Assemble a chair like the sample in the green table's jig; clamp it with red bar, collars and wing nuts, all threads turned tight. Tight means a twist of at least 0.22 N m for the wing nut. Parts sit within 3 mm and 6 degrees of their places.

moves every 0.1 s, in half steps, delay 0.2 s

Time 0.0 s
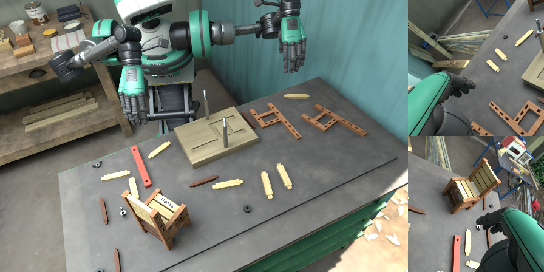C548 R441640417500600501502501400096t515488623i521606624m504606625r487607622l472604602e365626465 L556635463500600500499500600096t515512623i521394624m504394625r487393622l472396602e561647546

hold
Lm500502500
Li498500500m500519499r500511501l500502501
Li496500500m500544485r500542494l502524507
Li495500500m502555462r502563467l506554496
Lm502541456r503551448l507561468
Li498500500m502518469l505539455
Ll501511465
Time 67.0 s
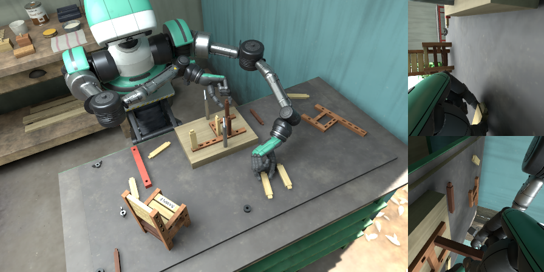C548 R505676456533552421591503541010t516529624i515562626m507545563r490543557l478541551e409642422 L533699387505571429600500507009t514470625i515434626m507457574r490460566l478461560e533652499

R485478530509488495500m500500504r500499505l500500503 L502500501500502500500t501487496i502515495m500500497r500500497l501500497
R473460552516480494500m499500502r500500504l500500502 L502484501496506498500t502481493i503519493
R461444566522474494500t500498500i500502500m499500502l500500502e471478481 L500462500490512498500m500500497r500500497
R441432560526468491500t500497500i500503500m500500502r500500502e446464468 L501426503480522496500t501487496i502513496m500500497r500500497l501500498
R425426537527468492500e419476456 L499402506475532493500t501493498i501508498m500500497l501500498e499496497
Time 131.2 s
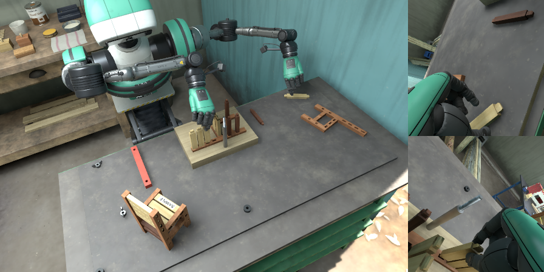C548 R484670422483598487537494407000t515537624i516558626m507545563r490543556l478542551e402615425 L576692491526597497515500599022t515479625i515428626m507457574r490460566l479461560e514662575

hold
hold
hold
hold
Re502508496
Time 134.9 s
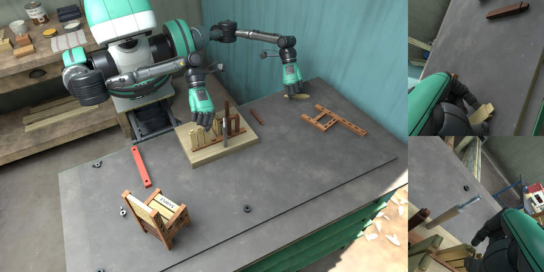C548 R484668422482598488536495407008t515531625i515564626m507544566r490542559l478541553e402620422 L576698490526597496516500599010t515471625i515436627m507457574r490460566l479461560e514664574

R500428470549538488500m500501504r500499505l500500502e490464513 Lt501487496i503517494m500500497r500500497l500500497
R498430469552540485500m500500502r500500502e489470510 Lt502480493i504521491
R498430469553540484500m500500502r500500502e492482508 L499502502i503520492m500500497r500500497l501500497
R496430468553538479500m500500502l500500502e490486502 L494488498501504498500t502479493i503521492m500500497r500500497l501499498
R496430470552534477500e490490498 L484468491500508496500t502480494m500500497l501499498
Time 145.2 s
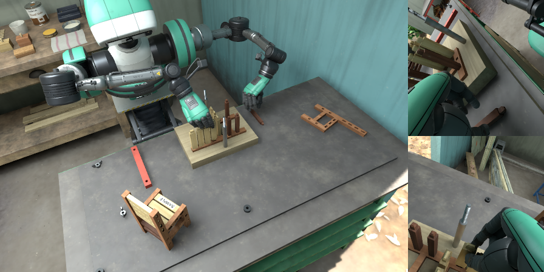C548 R489670423530595512538500407000t515536625i516556626m507545563r490543555l478542550e383613416 L533692467510597476593500538015t515475625i515432625m506457574r490460566l478461559e526655562

R500506500
R500508500
R500510500
R500510500
R500510500
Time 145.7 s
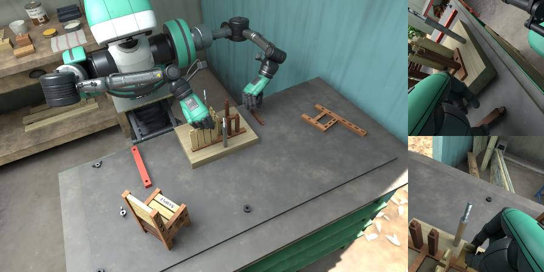C548 R489671423530595513539500408000t515536625i516556626m507545563r490543555l478542550e383614416 L533692467510597476593500538015t515475625i515432625m506457574r490460566l478461559e526655562

R499508502
R499506502
hold
hold
R500494500
R500486500
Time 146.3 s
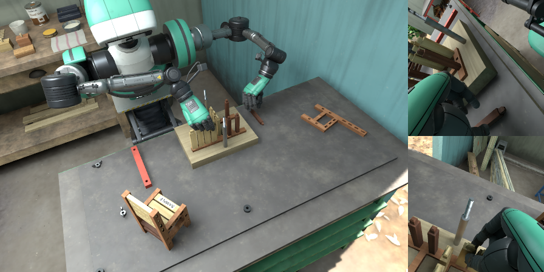C548 R489673423530595512539500408000t515536625i516556626m507545563r490543555l478542550e384615415 L533692467510597476593500538015t515475625i515432625m506457574r490460566l478461559e526655562

R500480500
R500480500
R500486500
hold
hold
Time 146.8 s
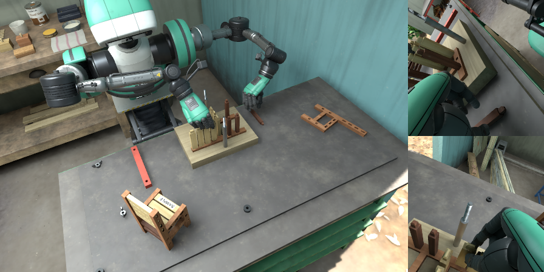C548 R489670423529595513539500408000t515536625i516556626m507545563r490543555l478542550e383614416 L533692467510597476593500538015t515475625i515432625m506457574r490460566l478461559e526655562

hold
R498500499
R499502497500498500500
R499504497
R499504497
R498506499
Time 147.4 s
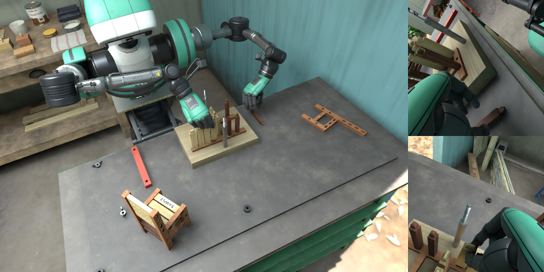C548 R489670423529595513539500408000t515536625i516556626m507545563r490543555l478542550e383614416 L533692467510597476593500538015t515475625i515432625m506457574r490460566l478461559e526655562

R498508499
R500510500e502500501
R500510500e502500501
R500510500e502500501
R500508500
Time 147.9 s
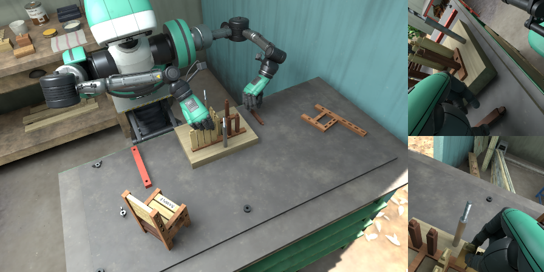C548 R489672423529595513539500408000t515536625i516556626m507545563r490543555l478542550e383615415 L533692467510597476593500538015t515475625i515432625m506457574r490460566l478461559e526655562

R499506502
R499504502
hold
hold
Rt501507498i501493498
Rt499500500i500500501
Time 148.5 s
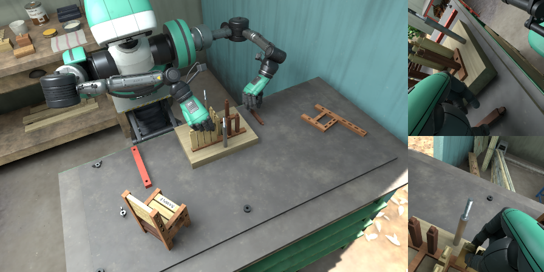C548 R489673423530595513539500408000t516536625i516556626m507545563r490543555l478542550e383615415 L533692467510597476593500538015t515475625i515432625m506457574r490460566l478461559e526656562

Rt500499500i500501500
Rt500498500i500501499
Rt500498500i500501499
Rt500498500i499503499
Rt500494500i499508499m500499504r500498504l501498502
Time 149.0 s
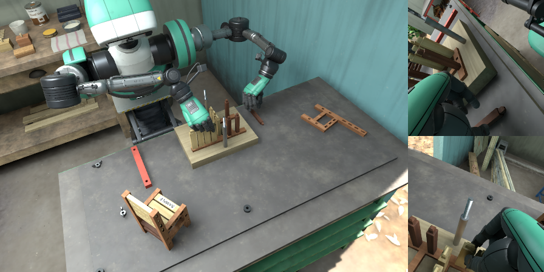C548 R489674423529595513539500408003t515533625i516558627m507545563r490543555l478542550e383615415 L533692467510597476593500538015t515475625i515432625m506457574r490460566l478461559e526656562

Rt500496499i499506499l500498505
Rm500498505r500498507l500499504
Ri500501500m500500506r500500504l500499506
Rr500500504
Rm499501504r500500502l501500504
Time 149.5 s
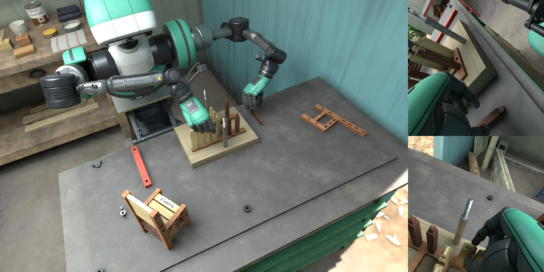C548 R489674423529595513539500408010t515529624i515565625m507543568r490541561l478540555e383615415 L533692467510597476593500538015t515475625i515432625m506457574r490460566l478461559e526656562

R500488500i500499500r500500502
R500468500m500500502r500500502
R487444494m500500502
R468426484r500499501e460474502
R437438468e428478495
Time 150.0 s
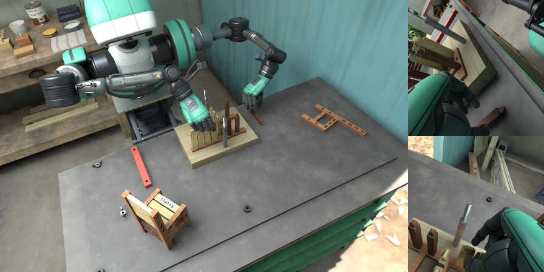C548 R489670423529595513539500408010t515529624i515565625m506543573r490541565l479539560e383614416 L533692467510597476593500538015t515475625i515432625m506457574r490460566l478461559e526656562

R409474454e402498486
R389506445500500500500e383518482
R384518441e378524491
R386518442
R387518444499500502500
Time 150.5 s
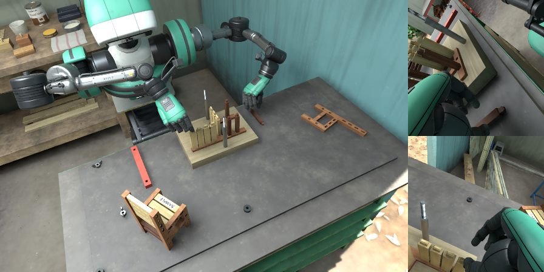C548 R469662413530595513539500408010t515529624i515564625m506543574r490540566l479539560e363612414 L533692467510597476593500538015t515475625i515432625m506457574r490460566l478461559e526656562

R385518444
R386518442e384542531
R386518442e388542541
R386516442499500502500e399546548
R387516444e408552552
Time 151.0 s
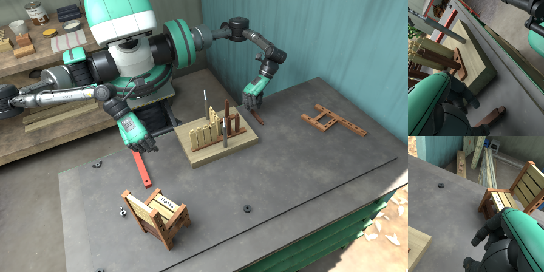C548 R440666398530594513540500408010t515529624i515564625m506543574r490540566l479539560e332622417 L533692467510597476593500538015t515475625i515432625m506457574r490460566l478461559e526656562

R389520445499502502500e419548556
R405514452
R430508465
R460506481
R484502491
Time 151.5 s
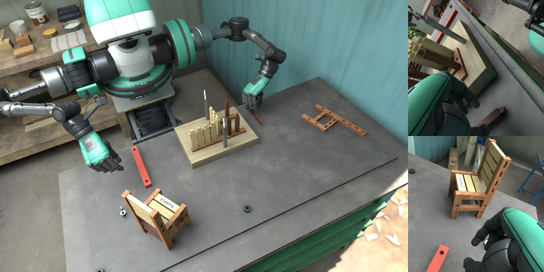C548 R414670385530594513539500408010t515529624i515564625m506543574r490540566l479539560e310634430 L533692467510597476593500538015t515475625i515432625m506457574r490460566l478461559e526655562

hold
R500500500
hold
L500502500
L499506502
L499510502
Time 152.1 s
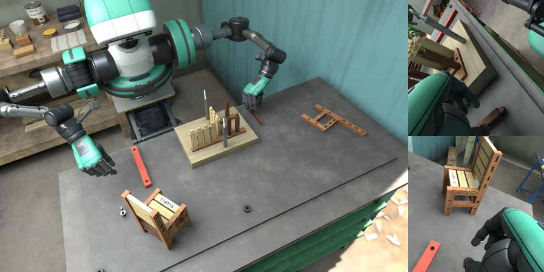C548 R410671384530595513539500408010t515529624i515564625m506543574r490540566l479539560e307636433 L533692467510597476593500538015t515475625i515432625m506457574r490460566l478461559e526655562

L499512502
L499512502
L501512503
L501512503
L501512503
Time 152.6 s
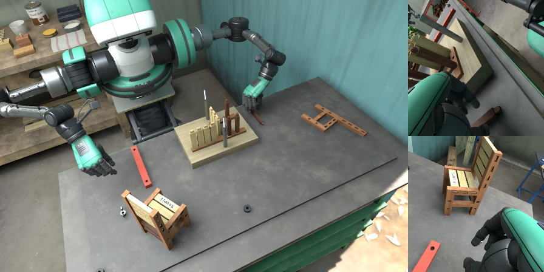C548 R410671384530595513539500408010t515529624i515564625m506543574r490540566l479539560e307636433 L533694467510597476593500538015t515475625i515432625m506457574r490460566l478461559e526656562

L499512502
L499510502
L500510500
L500512500
L500512500e498512499
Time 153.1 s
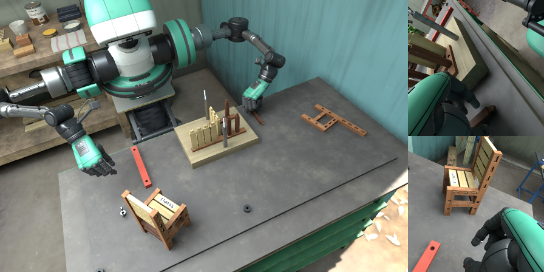C548 R410671384530595513539500408010t515529624i515564625m506543574r490540566l479539560e307636433 L533697468510597476593500538015t515475625i515432625m506457574r490460566l478461559e525656563

L500500500e500500500
hold
hold
hold
hold
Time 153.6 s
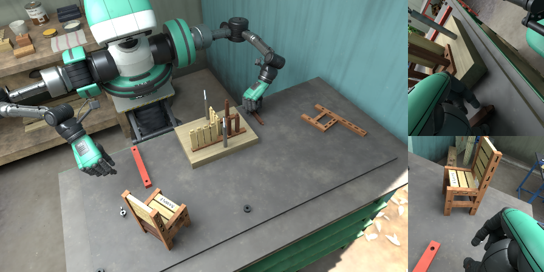C548 R410671384530595513539500408010t515529624i515564625m506543574r490540566l479539560e307636433 L533698467510597476593500538015t515475625i515432625m506457574r490460566l478461559e525656563

hold
R502496501t500499501i500501500 Lt500498500i500499501
R507482505499498497500t500495501i500505500 Lt500494500i500503501
R519468511500496496500t500496500 L499502502i500504500
R547456527498490490500 L501504503t500494500i500507500
R576450542496482483500 Lt500495500i500507500
R593446551494478478500 Lt501495500i501507500
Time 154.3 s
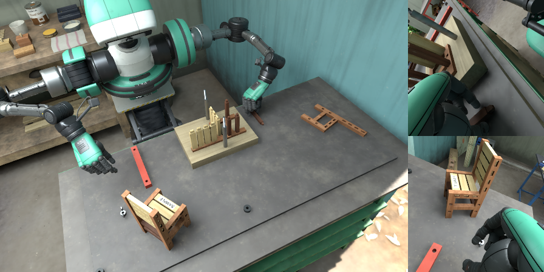C548 R411669384531594513540499408014t515526625i515567625m506544574r490540566l479539560e308635432 L533698467510597476593500538012t515472625i515432626m506457574r490460566l478461559e525656563

R600444552494478478500 L502506501t500495500i501509499
R600444552494478478500e544468469 Lt500495500i501510499
R599444554497478477500e548466471 Lt500495500i502510499
R597444553498480475500e551468472 Lt500496499i501508498
R599444554498480475500 Lt501490496i503515495m500500498r500500498l501500499
